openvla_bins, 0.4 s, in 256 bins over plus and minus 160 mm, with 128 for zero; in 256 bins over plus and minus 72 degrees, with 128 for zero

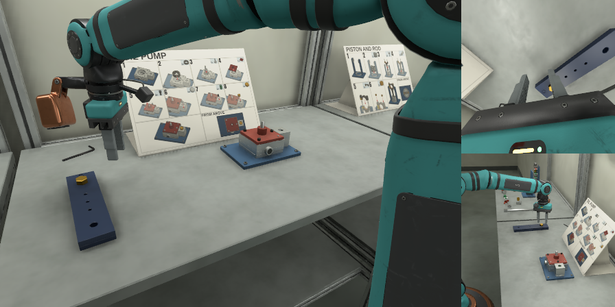R -256 -9 630, -3 89 45, 5 46 -89, 40. Camera 375, 3 -89 -45

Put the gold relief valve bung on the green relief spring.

85 148 120 128 128 128 93
